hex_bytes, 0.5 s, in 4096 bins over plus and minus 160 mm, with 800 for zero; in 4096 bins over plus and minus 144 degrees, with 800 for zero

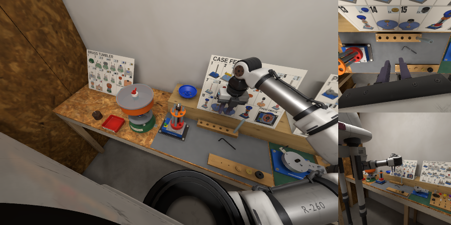R 264 448 383, 0 100 0, 99 0 -13, 24. Base. Camera 669, 0 77 64, 100 0 0

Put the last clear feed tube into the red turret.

868D3B97B7FB7FE7EFC7C800800800
